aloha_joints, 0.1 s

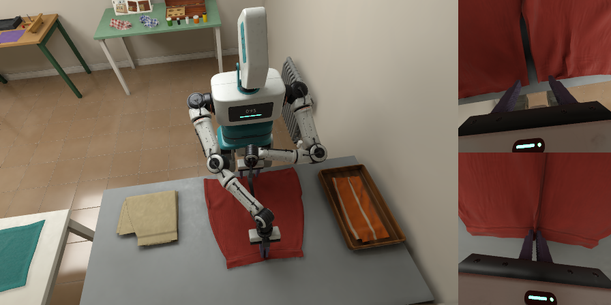R joints 69 -9 -67 29 45 -67 -140, 676 -17 19, 35 0 -94, 2 100 1, 9. L joints 63 11 -87 112 71 -97 99, 270 -19 46, -10 0 -100, -2 -100 0, 75. Torso joints 383. Base. Camera 869 -157 1143, -58 4 -82, 12 99 -4
[1.103, 0.186, -1.513, 1.960, 1.231, -1.692, 1.721, 0.59, 1.201, -0.151, -1.175, 0.510, 0.790, -1.175, -2.445, 0.07, 0.383, 0.000, 0.000, 0.000]

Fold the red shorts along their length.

[1.104, 0.187, -1.511, 1.961, 1.234, -1.694, 1.721, 0.59, 1.200, -0.155, -1.175, 0.498, 0.792, -1.169, -2.449, 0.04, 0.383, 0.000, 0.000, 0.000]
